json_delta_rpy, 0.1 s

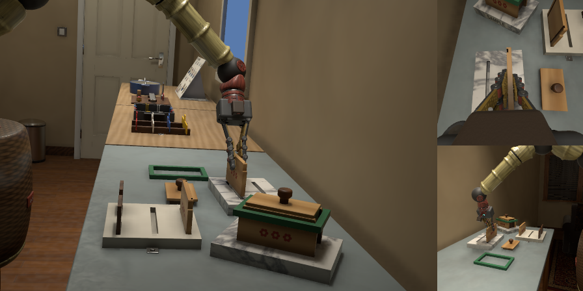R 738 -7 105, 5 -54 -84, -99 -11 1, 10. Camera 501 -1336 439, 13 97 -21, 99 -12 8

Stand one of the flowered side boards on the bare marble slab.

{"arm": {"position": {"x": 0.4, "y": -0.7, "z": -2.3}, "grip": 0.00}}
